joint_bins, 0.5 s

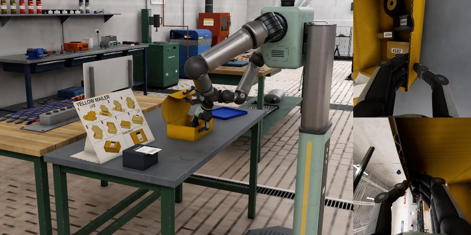R joints 53 29 -120 91 62 -13 -126, 578 22 213, 78 62 5, 6 0 -100, 2, tips 0 -14 145, 23 3 145, 0 6 146, -23 7 147. L joints 56 43 -101 111 -29 -45 127, 461 94 58, 41 -24 -88, -91 -3 -42, 0, tips 0 10 144, 23 -8 146, 0 -5 147, -23 -3 146. Torso joints 876. Base. Camera -503 2035 661, 48 -85 -24, -87 -49 0

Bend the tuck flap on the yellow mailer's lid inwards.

151 155 133 182 82 91 156 62 128 114 128 128 142 129 128 141 129 128 140 128 128 128 128 128 128 128 128 0 128 147 137 128 116 132 128 114 133 128 118 133 128 128 128 128
